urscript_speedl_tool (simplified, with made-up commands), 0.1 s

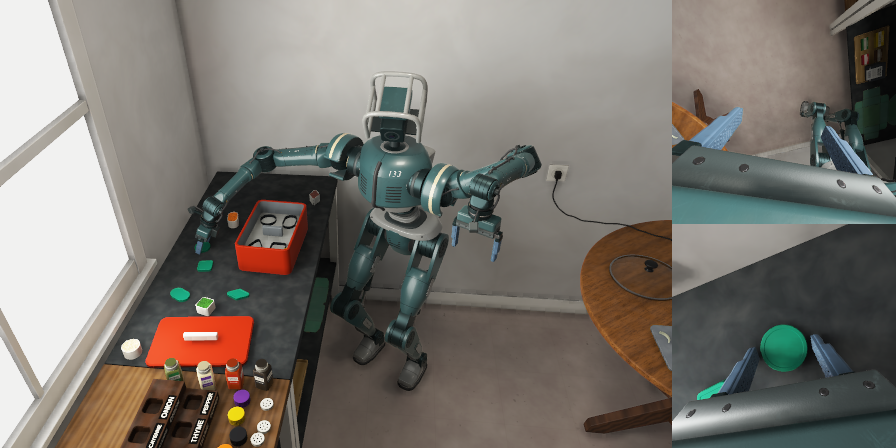R -563 1334 1740, -35 93 9, 24 0 97, 73. L 374 983 1239, 0 100 0, -80 0 60, 110. Base. Camera 1351, -1 58 81, 100 2 0

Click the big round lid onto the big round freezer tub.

right: speedl(in_tool([-0.003, 0.001, 0.004, 0.00, 0.00, 0.00]), a=5)
right: rq_move(168)
left: speedl(in_tool([0.000, 0.000, 0.000, 0.00, 0.00, 0.00]), a=5)
left: rq_move(0)
set_base([0.000, 0.000, 0.00])
